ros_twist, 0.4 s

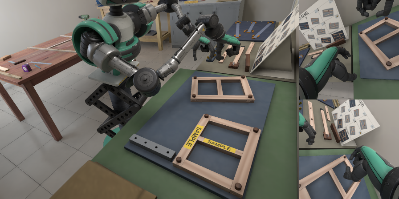R 585 27 149, 5 4 -100, 77 64 6, 14, tips 17 27 107, 17 67 108, 6 43 74, -10 40 66, -21 40 59. L 460 164 93, 4 -18 -98, -98 -18 -1, 64, tips 15 -7 124, 24 -86 125, 7 -86 125, -10 -41 66, -21 -39 60. Base. Camera 604 -827 519, -38 73 -56, 92 37 -13

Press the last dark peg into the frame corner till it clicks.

finished: true
